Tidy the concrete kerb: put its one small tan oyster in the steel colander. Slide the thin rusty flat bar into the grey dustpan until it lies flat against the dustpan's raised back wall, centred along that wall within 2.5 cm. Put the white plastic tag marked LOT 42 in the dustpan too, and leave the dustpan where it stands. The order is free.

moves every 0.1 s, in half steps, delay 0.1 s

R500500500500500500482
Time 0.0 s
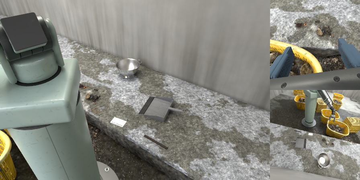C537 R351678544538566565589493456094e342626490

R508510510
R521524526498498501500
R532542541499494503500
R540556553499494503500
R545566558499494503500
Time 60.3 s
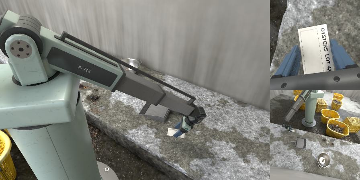C537 R558752475450586513526500596064e569688458

R476496607
R477498604500500500500
R477498604
R477500604
R478504606501498497500
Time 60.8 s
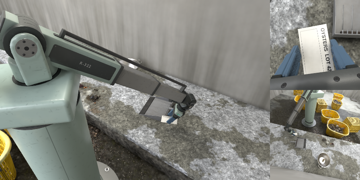C537 R551751504450586513525500597064e563687485

R478506606
R478506606
R476510607
R476514602
R477520604500500500500
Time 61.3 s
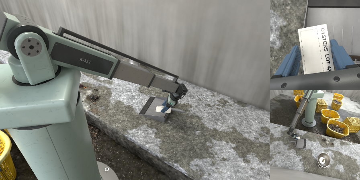C537 R544753533451586512524500597064e557688511

R480530596500498500500
R482544585
R487560555
R494568524501500497500
R500558504
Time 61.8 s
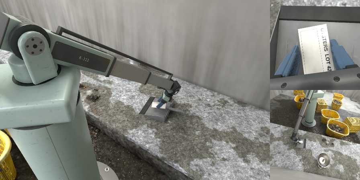C537 R539765554451586511523500597064e553699533

R500544500
R501522497
R501506497
R500500500
hold
R500500500500500500512
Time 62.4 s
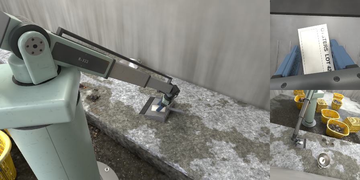C537 R539773554452587512523500597064e553707534

hold
hold
hold
hold
hold
hold
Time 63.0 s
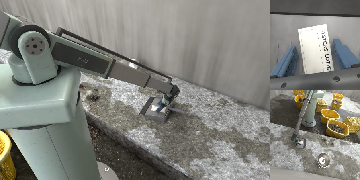C537 R539773554452587512523500597076e553707534

hold
R500472500
R499444498
R496418495
R493406494
R489400489
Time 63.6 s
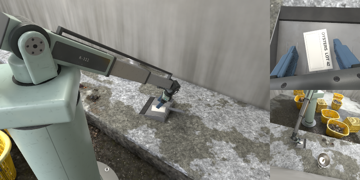C537 R539759553452587512523500597076e552698533

R486414486
R488430487
R491452488
R496476495
hold
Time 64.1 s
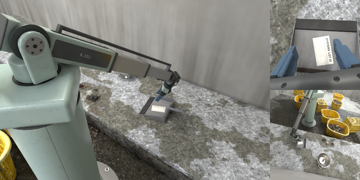C537 R536740550452587512523500597076e548678529

hold
hold
hold
hold
hold
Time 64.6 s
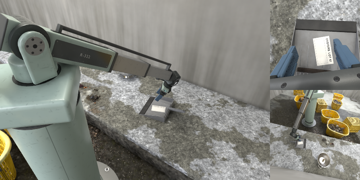C537 R536740550452587512523500597076e548677529

hold
hold
hold
hold
hold
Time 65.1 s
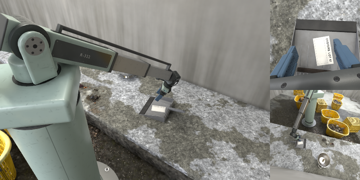C537 R536740550452587512523500597076e548677529

done
